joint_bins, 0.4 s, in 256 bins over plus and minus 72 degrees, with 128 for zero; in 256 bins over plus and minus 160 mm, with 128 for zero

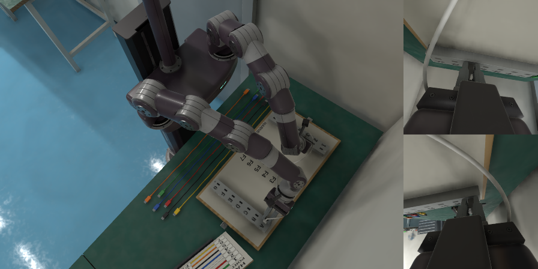R joints -16 88 7 39 138 -65 131, 574 -182 65, 1 -63 -78, 100 0 2, 15. L joints -18 65 29 58 132 -53 147, 492 186 65, 0 62 -78, -100 -1 -1, 15. Torso joints 821. Base. Camera 613 -428 1305, -35 26 -90, 75 66 -10

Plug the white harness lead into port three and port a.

128 124 130 132 127 129 129 0 128 126 129 130 128 128 128 0 128 128 128 128
